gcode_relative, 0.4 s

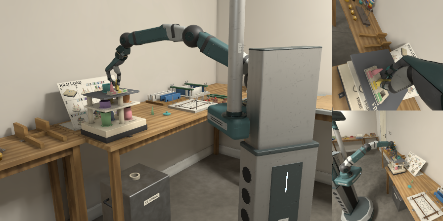R 552 537 1083, 1 -17 -99, 55 82 -14, 6, tips 15 35 125, 21 57 125, 4 56 126. Base. Camera -989 683 1326, 93 -25 -25, -27 -96 -3

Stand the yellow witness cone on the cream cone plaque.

G91 G1 X2.9 Y1.1 Z-2.7 A0.0 B0.0 C0.0 S0.0
